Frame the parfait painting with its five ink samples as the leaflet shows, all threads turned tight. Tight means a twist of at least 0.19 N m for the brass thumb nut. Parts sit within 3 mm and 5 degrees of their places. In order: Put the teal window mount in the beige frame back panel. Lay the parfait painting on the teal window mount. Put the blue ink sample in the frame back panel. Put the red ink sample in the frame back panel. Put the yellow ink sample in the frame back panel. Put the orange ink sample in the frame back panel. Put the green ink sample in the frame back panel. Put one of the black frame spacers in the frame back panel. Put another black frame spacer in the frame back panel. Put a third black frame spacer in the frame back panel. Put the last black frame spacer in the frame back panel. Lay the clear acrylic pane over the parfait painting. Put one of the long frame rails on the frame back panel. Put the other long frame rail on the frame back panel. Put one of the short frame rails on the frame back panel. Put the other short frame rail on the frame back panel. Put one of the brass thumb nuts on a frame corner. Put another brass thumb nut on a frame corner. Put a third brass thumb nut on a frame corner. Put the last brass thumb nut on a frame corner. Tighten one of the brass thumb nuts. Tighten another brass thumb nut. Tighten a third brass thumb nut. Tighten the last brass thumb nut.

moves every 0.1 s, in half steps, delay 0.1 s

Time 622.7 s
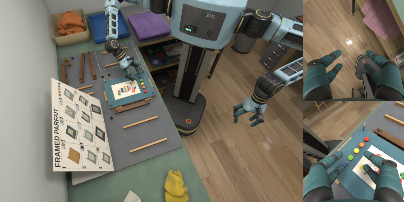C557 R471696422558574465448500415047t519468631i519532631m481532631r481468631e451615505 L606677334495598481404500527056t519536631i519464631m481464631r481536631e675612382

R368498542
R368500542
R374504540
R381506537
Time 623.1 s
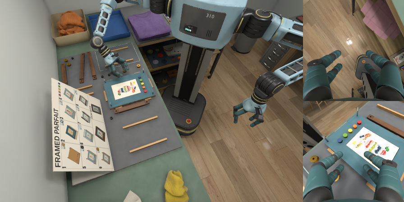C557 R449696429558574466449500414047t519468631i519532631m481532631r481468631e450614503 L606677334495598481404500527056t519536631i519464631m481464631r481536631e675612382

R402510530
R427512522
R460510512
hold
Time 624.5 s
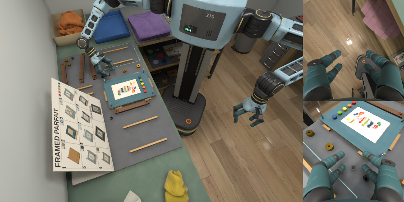C557 R431703434558574466449500414038t519473631i519527631m481528631r481472631e445616492 L606677334495598481404500527056t519536631i519464631m481464631r481536631e675612382

R503514501t500505500i500495500m500495500r500506500
Rt500505500i500494500m500495500r500506500
Rt500505500i500495500m500495500r500506500
Rt500505500i500494500m500495500
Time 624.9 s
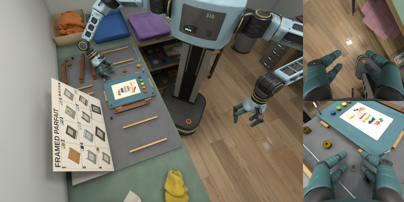C557 R431706434557575466449500414026t519479631i519522631m481523631r481477631e445616491 L606677334495598481404500527056t519536631i519464631m481464631r481536631e675612382

Rt500505500i500494500m500495500r500506500
R500502500t500505500i500495500m500495500r500507500
Rt500505500i500494500m500495500r500507499
Rt500505500i500494500m500495500r500507499
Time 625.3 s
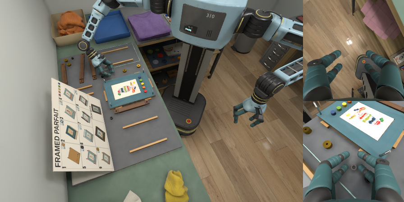C557 R431705435558575467449501414014t519485631i519515631m481517631r481479632e445616491 L606677334495598481404500527056t519536631i519464631m481464631r481536631e675612382

Rt500505500i500495500m500495500r500508499
Rt500505500i500494500m500495500
Rt500505500i500494500m500495500r500507499
Rt500505500i500494500m500499500r500502499
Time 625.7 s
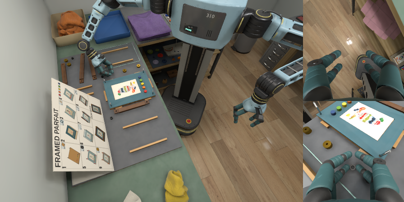C557 R431705434558575466449501414002t519491631i519509631m481513631r481483632e445616491 L606677334495598481404500527056t519536631i519464631m481464631r481536631e675612382

R500500500t500501499i500497498m500497498r500505498
R500488500t500503497i500494496m500492496r500511496
R500472500t500501499i500497498m500495498r500508498
R499448498t500502499i500497498r500507498
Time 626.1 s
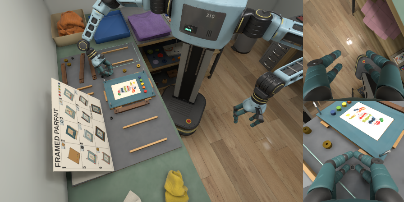C557 R431705434557575466449501414000t519493630i519506630m481512631r481484631e445616492 L606677334495598481404500527056t519536631i519464631m481464631r481536631e675612382

R497430488
R486424456
R472432423
R466458408i500497499
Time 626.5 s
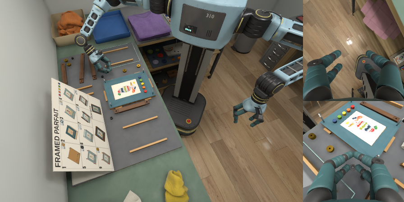C557 R429694430557575466449500414000t519493630i519506630m481512631r481484631e446615493 L606677334495598481404500527056t519536631i519464631m481464631r481536631e675612382

R468484418
R481498449
R493500477498500501500
hold
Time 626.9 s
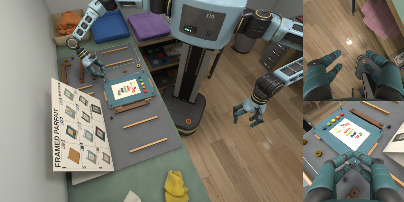C557 R424690417558574466449501414000t519493630i519506630m481512631r481484631e443615483 L606677334495598481404500527056t519536631i519464631m481464631r481536631e675612382

hold
hold
hold
hold
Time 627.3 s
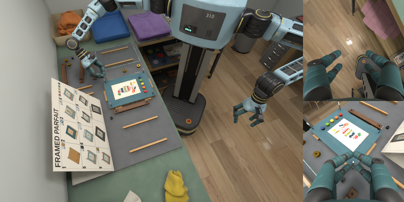C557 R424690417557574466449500414000t519493630i519506630m481512631r481484631e443615483 L606677334495598481404500527056t519536631i519464631m481464631r481536631e675612382

hold
hold
R511502495
R518504490
R521504487
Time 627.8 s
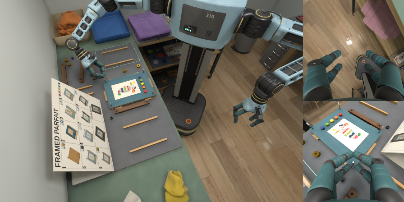C557 R425691417557574466449500414000t519493630i519506630m481512631r481484631e443615483 L606677334495598481404500527056t519536631i519464631m481464631r481536631e675612382

R518504490
R512504493
R506506498
R503508501
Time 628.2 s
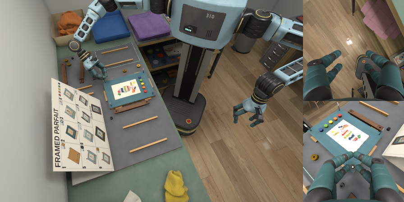C557 R428692415557574466449500414000t519493630i519506630m481512631r481484631e443615483 L606677334495598481404500527056t519536631i519464631m481464631r481536631e675612382

R501512502
R503522501
R503532501
R503540501
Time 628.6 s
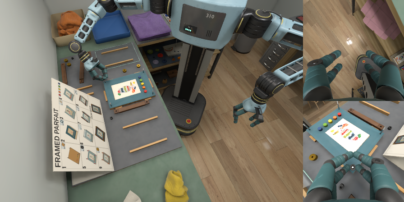C557 R428694415558574466449500414000t519493630i519506630m481512631r481484631e442616482 L606677334495598481404500527056t519536631i519464631m481464631r481536631e675612382

R501540502
R501530502
R501518502
hold
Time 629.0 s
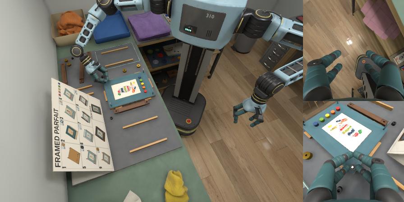C557 R428701415558574466449500414000t519493630i519506630m481512631r481484631e442618479 L606677334495598481404500527056t519536631i519464631m481464631r481536631e675612382

R503502501
hold
R501500502
hold
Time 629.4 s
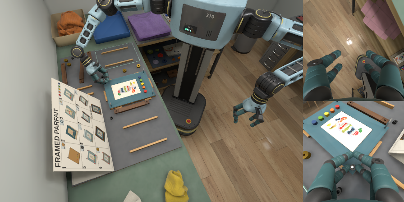C557 R428701415557574466449500414000t519493630i519506630m481512631r481484631e442619479 L606677334495598481404500527056t519536631i519464631m481464631r481536631e675612382

hold
hold
Rt500498500i500501500m500498499r500504499
Rt500492501i500508501m500503500r500499500
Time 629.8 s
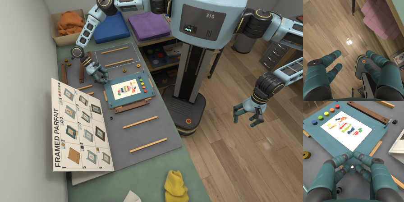C557 R428701415557574466449500414000t519493630i519507630m481512631r481484631e442619478 L606677334495598481404500527056t519536631i519464631m481464631r481536631e675612382

Rt500488501i500513501m500507500r500496500
Rt500489501m500507500r500495500
Ri500508500m500506500r500495500
Rm500503500
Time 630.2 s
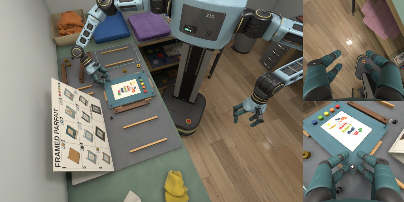C557 R428702415557574466449500414021t519481631i519518631m481519631r481482631e442619478 L606677334495598481404500527056t519536631i519464631m481464631r481536631e675612382

Rr500496500
hold
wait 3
R503476501t500488500i500512500m500512500r500487500
R501452502r500484500
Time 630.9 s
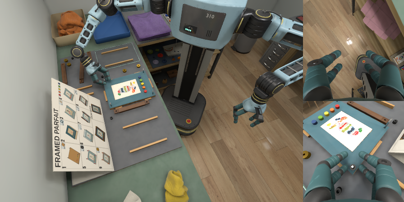C557 R428701415557574466449500414027t519478632i519521631m481522631r481477631e442618479 L606677334495598481404500527056t519536631i519464631m481464631r481536631e675612382

R500436504501498502500r500489500
R497438514504496509500r500497500
R489448537512488523500
R481464560521480539500r500502500
